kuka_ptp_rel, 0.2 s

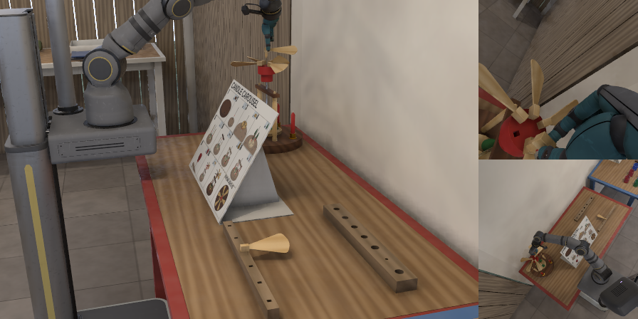R joints 15 44 44 58 -1 65 -56, 581 161 334, 1 -4 -100, 35 94 -3, 0, tips 13 31 103, 13 49 105, 6 38 53. Torso joints 594. Base. Camera 37 -1557 594, 23 91 -34, 97 -25 -2

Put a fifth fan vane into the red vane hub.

PTP_REL {A1 -6.29, A2 5.78, A3 -2.33, A4 -9.30, A5 -2.93, A6 1.74, A7 1.55}
